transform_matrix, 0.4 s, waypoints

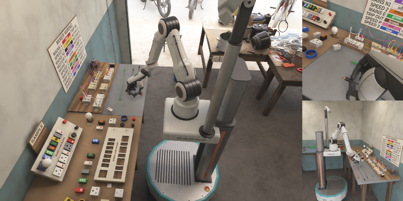R 428 -269 32, -1 31 -95, 100 5 0, 0, tips 24 52 154, 27 77 156, 10 63 95, -14 59 84, -31 58 76. Base. Camera 186 869 1132, 7 -70 -71, -100 -9 0
matrix: -0.053 0.999 -0.012 0.428 0.949 0.054 0.311 -0.269 0.311 0.005 -0.950 0.032; gripper: 0.000; thumb: 0.024 0.052 0.154; index: 0.027 0.077 0.156; middle: 0.010 0.063 0.095; ring: -0.014 0.059 0.084; little: -0.031 0.058 0.076
base: 0.000 0.000 0.000

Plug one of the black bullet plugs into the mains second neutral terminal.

matrix: -0.061 0.998 -0.015 0.428 0.951 0.063 0.304 -0.261 0.304 0.004 -0.953 0.055; thumb: 0.025 0.058 0.151; index: 0.027 0.071 0.154; middle: 0.009 0.063 0.092; ring: -0.014 0.060 0.082; little: -0.030 0.059 0.074
